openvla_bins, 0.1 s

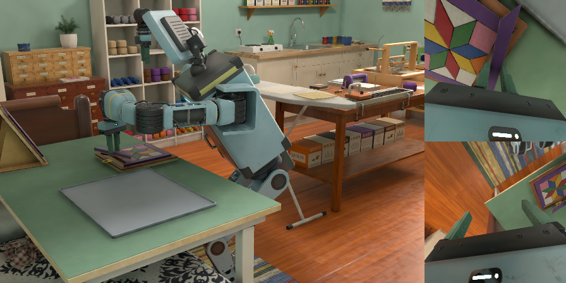R -324 -397 2277, 1 96 28, 29 27 -92, 110. L -399 31 1900, 2 96 28, -60 23 -77, 23. Base. Camera 1455, -1 -96 -28

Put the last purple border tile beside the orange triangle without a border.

128 128 128 128 128 128 255 126 129 134 128 144 132 49 128 128 128
